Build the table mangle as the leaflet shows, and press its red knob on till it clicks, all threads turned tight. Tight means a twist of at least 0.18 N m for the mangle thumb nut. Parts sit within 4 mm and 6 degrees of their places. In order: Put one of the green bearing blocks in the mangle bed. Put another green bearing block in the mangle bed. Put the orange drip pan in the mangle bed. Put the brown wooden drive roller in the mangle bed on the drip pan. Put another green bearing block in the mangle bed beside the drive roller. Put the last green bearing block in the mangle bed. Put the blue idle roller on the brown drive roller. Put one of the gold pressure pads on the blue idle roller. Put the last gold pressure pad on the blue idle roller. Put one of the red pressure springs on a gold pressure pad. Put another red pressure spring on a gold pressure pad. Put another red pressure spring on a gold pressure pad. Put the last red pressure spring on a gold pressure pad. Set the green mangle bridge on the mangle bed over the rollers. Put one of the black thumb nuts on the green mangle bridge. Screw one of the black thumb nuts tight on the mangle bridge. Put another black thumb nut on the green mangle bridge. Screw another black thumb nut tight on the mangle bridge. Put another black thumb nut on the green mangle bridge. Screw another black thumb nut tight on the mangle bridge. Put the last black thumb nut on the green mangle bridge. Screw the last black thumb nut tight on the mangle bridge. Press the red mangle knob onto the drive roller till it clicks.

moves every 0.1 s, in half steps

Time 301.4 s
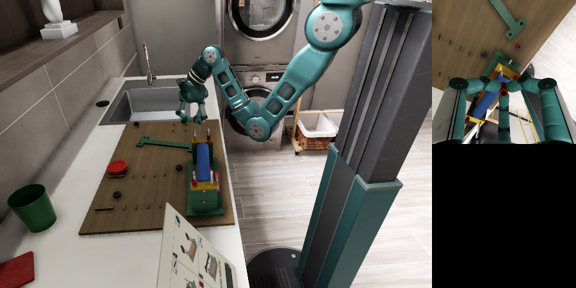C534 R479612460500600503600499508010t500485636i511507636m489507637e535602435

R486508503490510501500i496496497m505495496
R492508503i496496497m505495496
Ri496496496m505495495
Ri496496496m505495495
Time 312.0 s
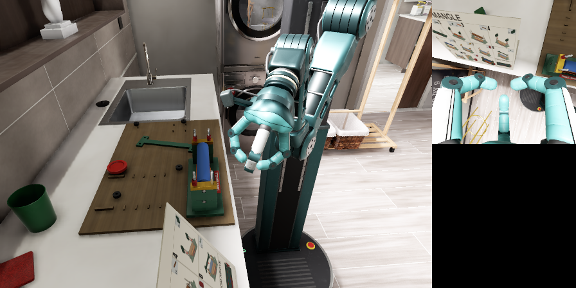C534 R514579357468591475523533592027t500478636i519511636m481511636e551594401

B430500500
B429500500
B429500499
B430500499
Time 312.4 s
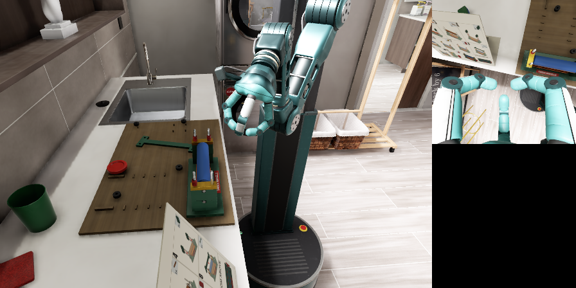C534 R511579388468591475523533592027t500478636i519511636m481511636e549594431

B432500500
B436500500
B441500500
B446500500
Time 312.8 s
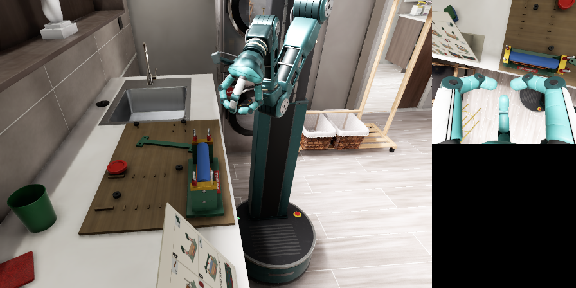C534 R510578415468591475523533592027t500478636i519511636m481511636e547594459

B453500500
B460500500
B468500500
B476500500
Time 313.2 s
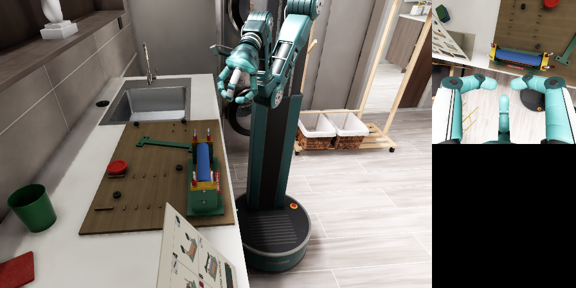C534 R508578431468591475523533591027t500478636i519511636m481511636e546594476

B485500500
B493500500
hold
hold
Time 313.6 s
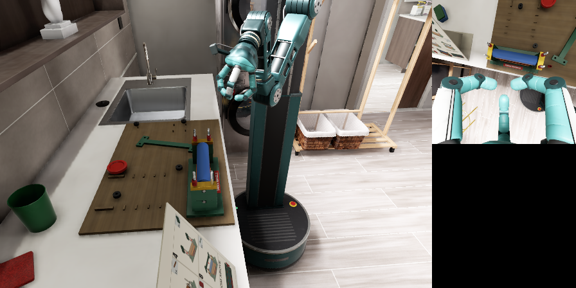C534 R508579434468591475523533592027t500478636i519511636m481511636e545594480

hold
hold
hold
hold
